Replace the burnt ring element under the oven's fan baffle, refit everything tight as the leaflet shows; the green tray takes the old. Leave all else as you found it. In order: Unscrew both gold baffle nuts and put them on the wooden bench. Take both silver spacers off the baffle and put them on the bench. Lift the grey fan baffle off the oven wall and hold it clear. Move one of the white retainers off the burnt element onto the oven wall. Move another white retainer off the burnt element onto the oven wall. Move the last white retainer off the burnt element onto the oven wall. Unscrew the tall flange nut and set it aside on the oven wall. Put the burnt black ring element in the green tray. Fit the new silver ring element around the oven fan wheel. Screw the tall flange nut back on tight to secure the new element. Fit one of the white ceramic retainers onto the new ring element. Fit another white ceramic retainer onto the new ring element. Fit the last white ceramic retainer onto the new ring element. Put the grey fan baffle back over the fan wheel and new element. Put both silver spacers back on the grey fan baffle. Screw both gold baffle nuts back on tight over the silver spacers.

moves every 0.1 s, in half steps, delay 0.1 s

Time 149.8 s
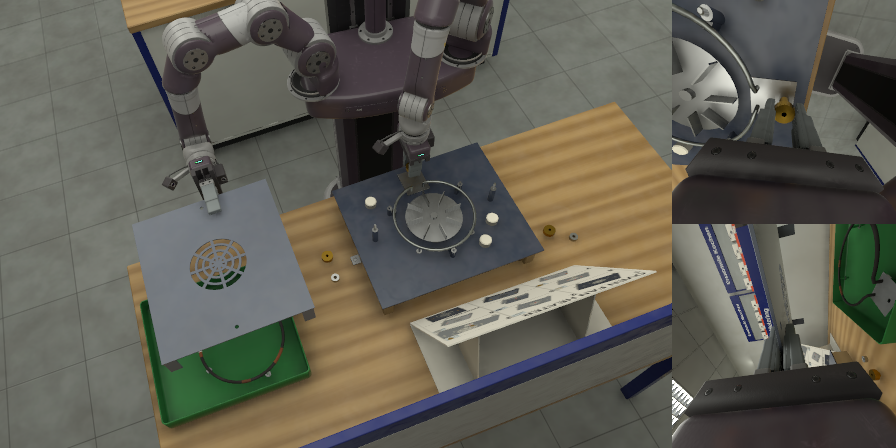C559 R416764415533494406502600494008e412701478 L527792461500600500496500600027e542673489

L503500503500616503500
L503500503500616500500
L501500504500616500500
L501500504500616500500
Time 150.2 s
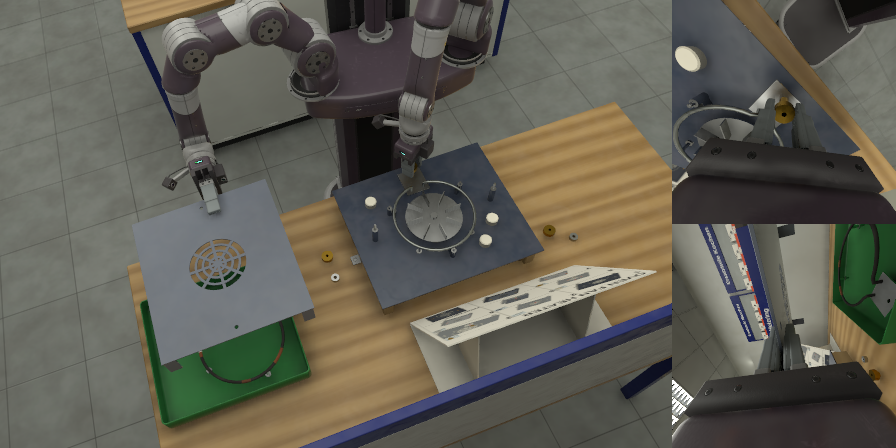C559 R416764415533494406502600494008e412701478 L527792461500600500576500565027e542673489

L503500503500614500500
L503500503500616500500
L503500503500618500500
L504500505500618500500
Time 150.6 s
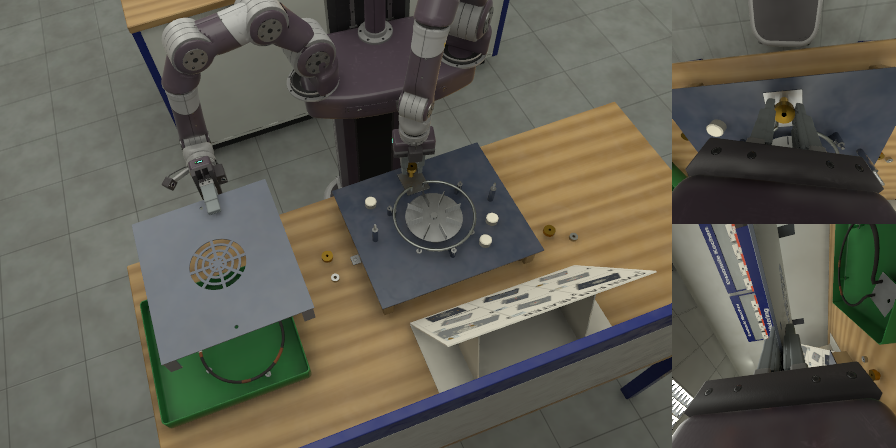C559 R416764415533494406502600494008e412701478 L527793461500600500598500482027e542673489

L504500505500616500500
L504500505500616500500
L503500503500616500500
L503500503500616500500
